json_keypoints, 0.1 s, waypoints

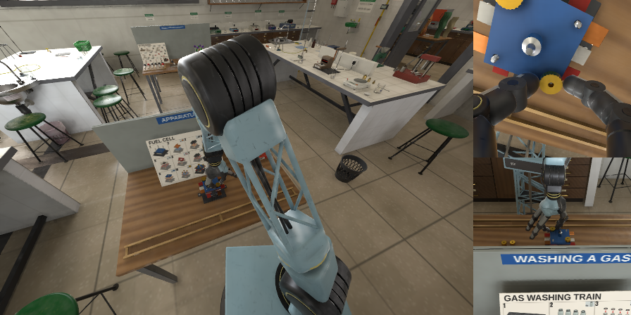R 533 289 892, 0 0 -100, 63 -78 0, 26, tips 0 -27 175, 30 112 167, 0 23 177, -30 111 168. Camera 20 201 1644, 69 -2 -73, -3 -100 0
{"arm": {"points": [532.7, 288.8, 1011.8, 518.7, 307.2, 891.8, 547.5, 271.5, 891.8], "thumb": [0.0, -26.7, 174.8], "index": [30.3, 111.9, 167.2], "middle": [0.0, 22.5, 176.8], "ring": [-30.3, 110.9, 167.8]}}

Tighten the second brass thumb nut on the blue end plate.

{"arm": {"points": [532.8, 289.0, 1012.3, 509.4, 294.7, 892.3, 556.5, 284.4, 892.3], "thumb": [0.0, -27.1, 174.4], "index": [30.3, 117.9, 162.7], "middle": [0.0, 24.4, 177.9], "ring": [-30.3, 117.4, 162.8]}}
